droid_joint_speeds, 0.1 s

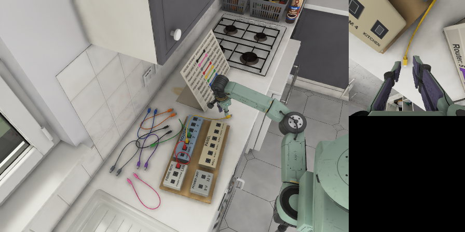R joints 87 112 -87 75 -82 104 -58, 588 -468 77, -14 -18 -97, 72 -69 3, 26. Torso joints 609. Base. Camera 494 448 1197, 24 -57 -79, -94 -32 -6

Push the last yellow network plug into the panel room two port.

[0.00, 0.01, -0.02, 0.01, -0.01, 0.02, 0.05, 0.78, 0.000, 0.000, 0.000, 0.00]
